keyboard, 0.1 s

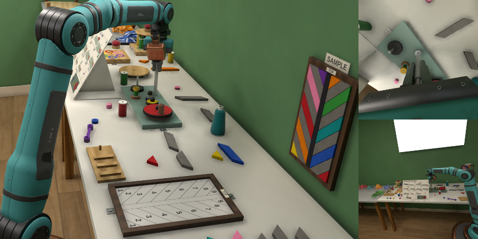R -44 551 1716, 0 100 -1, 99 0 -12, 13. Base. Camera 690, 3 41 91, 100 -8 0

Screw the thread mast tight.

> x13
